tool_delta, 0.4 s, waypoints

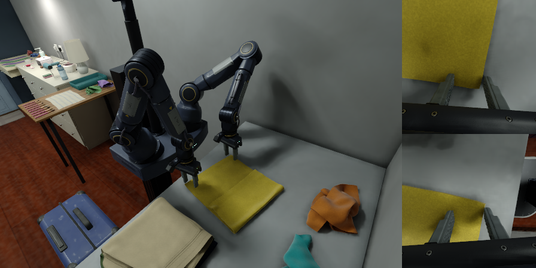R -101 724 658, 5 100 -5, -82 7 57, 48. L 94 724 819, 4 100 -6, -63 7 77, 48. Base. Camera 1600, -4 58 81, 100 8 0

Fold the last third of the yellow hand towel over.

R499500513500500495500 L500500514500500500500 B500500500
